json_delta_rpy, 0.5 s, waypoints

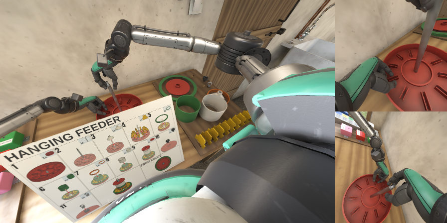R 524 -34 199, 1 2 -100, 66 75 2, 22, tips 15 28 124, 23 65 125, 7 65 125, -10 39 64, -21 39 58. L 568 46 28, -22 -36 -91, -87 48 2, 6, tips 15 -32 124, 16 -62 125, 6 -44 74, -10 -40 66, -22 -39 60. Base. Head -31 50. Camera 88 -40 517, 50 -33 -80, -52 -85 3

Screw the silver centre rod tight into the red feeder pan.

{"right": {"position": {"x": 3.9, "y": -2.5, "z": -0.8}, "rotation": {"roll": 0.2, "pitch": 0.2, "yaw": 53.1}, "thumb": {"thumb_x": 0.1, "thumb_y": -0.1, "thumb_z": 0.0}, "index": {"index_x": 0.0, "index_y": 0.1, "index_z": 0.0}, "middle": {"middle_x": 0.0, "middle_y": -0.1, "middle_z": 0.0}, "ring": {"ring_x": 0.0, "ring_y": 0.8, "ring_z": 1.9}, "little": {"little_x": 0.0, "little_y": -0.3, "little_z": 1.0}}, "left": {"position": {"x": 0.1, "y": 0.1, "z": -0.3}, "thumb": {"thumb_x": -0.2, "thumb_y": -0.1, "thumb_z": 0.1}, "index": {"index_x": -0.4, "index_y": 0.2, "index_z": -0.2}, "middle": {"middle_x": -0.1, "middle_y": 0.1, "middle_z": -0.2}, "ring": {"ring_x": 0.4, "ring_y": 0.0, "ring_z": -0.2}, "little": {"little_x": 0.2, "little_y": 0.0, "little_z": 0.1}}, "base": {"forward": 0.1, "left": 0.1, "turn_left": 0.0}}
